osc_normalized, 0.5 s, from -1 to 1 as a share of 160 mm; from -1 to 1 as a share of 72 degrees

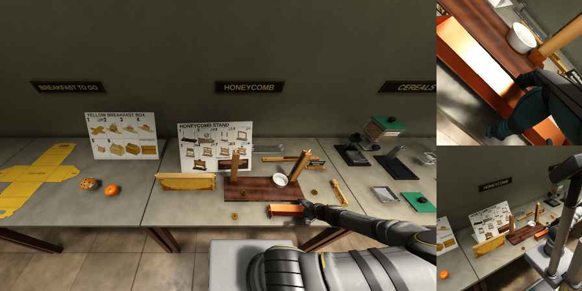R 321 -238 24, -8 6 -99, 100 0 -8, 64, tips 13 1 105, 20 79 106, 5 78 105. Base. Head 0 45. Camera 20 158 784, 71 0 -71, 0 -100 0

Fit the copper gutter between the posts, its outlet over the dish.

[0.001, -0.003, -0.008, 0.000, 0.000, 0.000, -0.24, 0.001, 0.055, 0.001, 0.000, -0.055, 0.000, 0.000, -0.054, 0.000, 0.000, 0.000, 0.000, 0.000, 0.000]
